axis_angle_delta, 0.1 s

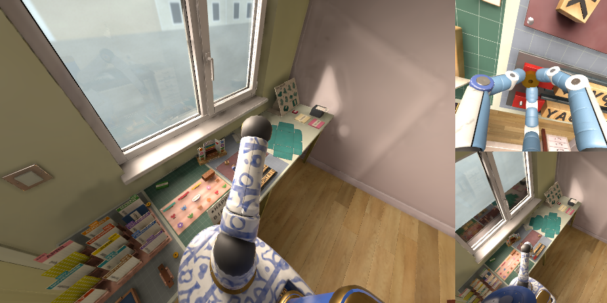R 288 -379 792, 0 0 -100, -22 -98 0, 17, tips 0 -17 146, 15 7 146, -14 9 145. Base. Head -46 44. Camera -3 91 1608, 50 -52 -69, -72 -69 0

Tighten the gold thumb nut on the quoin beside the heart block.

position: -0.1 0.0 0.1; rotation: 0.00 0.00 -1.00 12.0; gripper: 0.3; thumb: 0.0 1.8 -1.0; index: -2.3 -1.2 -1.5; middle: 1.9 -1.7 -1.4
base: 0.0 0.0 0.0
